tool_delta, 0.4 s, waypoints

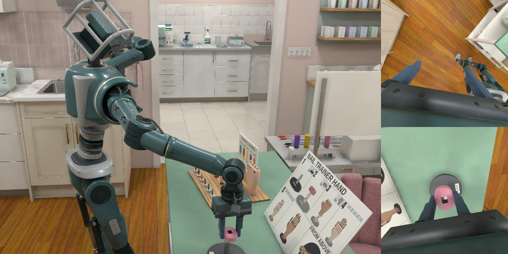R 128 684 967, 0 100 1, -97 0 -22, 41. L -398 425 2098, 0 100 0, 49 0 -87, 110. Base. Camera 801, 0 33 94, 100 -1 0

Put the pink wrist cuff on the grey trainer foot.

R474499531500500500490 L500500500 B500500500
